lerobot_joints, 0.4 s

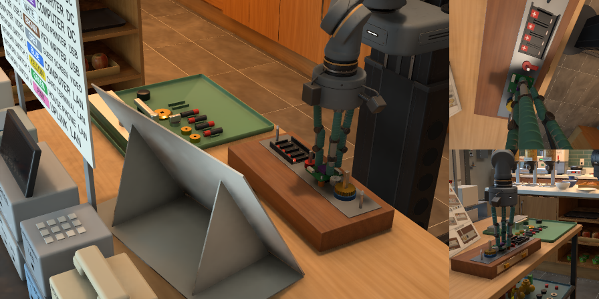R joints -51 14 45 101 -11 38 61, 470 356 903, 2 1 -100, -54 -84 -2, 28. Torso joints 813. Camera 1228 1229 1567, -44 -75 -49, -86 50 1
{"j1.pos": -51.0, "j2.pos": 13.7, "j3.pos": 44.5, "j4.pos": 101.5, "j5.pos": -10.7, "j6.pos": 38.2, "j7.pos": 60.6, "grip.pos": 22, "t1.pos": 812.9}

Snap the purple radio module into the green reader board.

{"j1.pos": -50.5, "j2.pos": 13.3, "j3.pos": 43.7, "j4.pos": 101.4, "j5.pos": -10.6, "j6.pos": 40.0, "j7.pos": 59.5, "grip.pos": 13, "t1.pos": 812.6}
